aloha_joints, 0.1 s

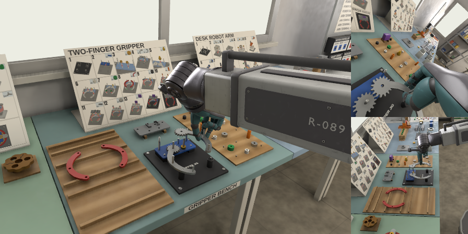R joints -10 81 55 -37 -80 92, 611 -12 93, 0 1 -100, 24 -97 -1, 11, tips 15 34 122, 23 61 123, 6 60 123, -8 28 65, -17 31 57. Torso joints 637. Base. Camera 83 401 510, 75 -45 -48, -49 -87 5
[-0.171, 1.406, 0.055, -0.648, -1.394, 1.610, 0.12, 0.015, 0.034, 0.122, 0.023, 0.061, 0.123, 0.006, 0.060, 0.123, -0.008, 0.028, 0.065, -0.017, 0.031, 0.057, 0.637, 0.000, 0.000, 0.000]

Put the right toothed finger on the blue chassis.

[-0.153, 1.377, 0.057, -0.659, -1.359, 1.616, 0.00, 0.016, 0.046, 0.117, 0.022, 0.056, 0.121, 0.006, 0.054, 0.121, -0.008, 0.028, 0.064, -0.016, 0.031, 0.057, 0.637, 0.000, 0.000, 0.000]
